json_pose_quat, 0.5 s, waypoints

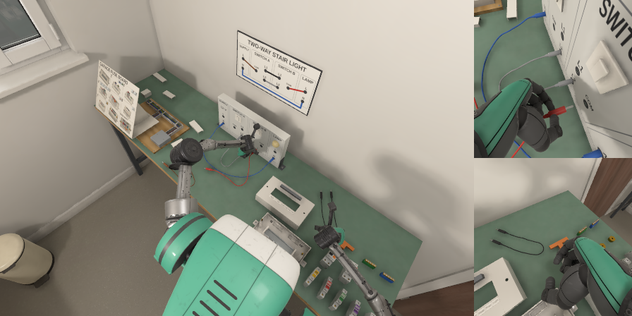R 458 -101 176, 24 45 -86, 57 -78 -26, 14, tips 18 27 107, 17 68 108, 6 44 74, -10 40 66, -21 39 59. L 626 392 81, 46 -37 -81, 1 -91 42, 1, tips 18 -34 106, 19 -56 108, 7 -45 62, -11 -43 56, -22 -42 51. Base. Camera -61 -67 1146, 46 38 -80, 66 -75 2
{"right": {"position": [0.458, -0.101, 0.176], "rotation": [0.192, -0.926, -0.267, -0.187], "gripper": 0.014, "thumb": [0.018, 0.027, 0.107], "index": [0.017, 0.068, 0.108], "middle": [0.006, 0.044, 0.074], "ring": [-0.010, 0.040, 0.066], "little": [-0.021, 0.039, 0.059]}, "left": {"position": [0.626, 0.392, 0.081], "rotation": [0.207, 0.949, 0.057, 0.230], "gripper": 0.001, "thumb": [0.018, -0.034, 0.106], "index": [0.019, -0.056, 0.108], "middle": [0.007, -0.045, 0.062], "ring": [-0.011, -0.043, 0.056], "little": [-0.022, -0.042, 0.051]}, "base": [0.000, 0.000, 0.000]}

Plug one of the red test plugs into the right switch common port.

{"right": {"thumb": [0.018, 0.026, 0.108], "index": [0.017, 0.067, 0.108], "ring": [-0.010, 0.040, 0.065]}, "left": {"gripper": 0.000, "thumb": [0.019, -0.039, 0.104], "index": [0.020, -0.051, 0.106], "ring": [-0.010, -0.043, 0.056]}}
